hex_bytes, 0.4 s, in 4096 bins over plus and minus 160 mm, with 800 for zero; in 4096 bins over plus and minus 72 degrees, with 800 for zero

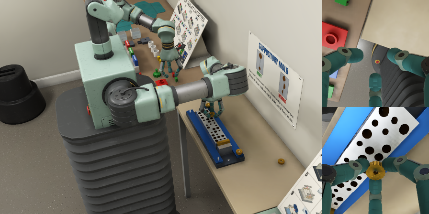R 119 1079 1324, 0 100 0, 91 0 42, 20, tips 0 -18 146, 16 9 146, -16 9 146. L -52 1050 1631, 0 100 1, 92 0 -39, 37, tips 0 27 147, 22 -14 146, -23 -13 146. Base. Camera 1164, -6 61 79, 100 10 0

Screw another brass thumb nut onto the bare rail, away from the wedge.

BEF6DC86C8027FD6C6F5B8008008008008008008008008008047FE802800800800BE2800800800800800800800800800800800800
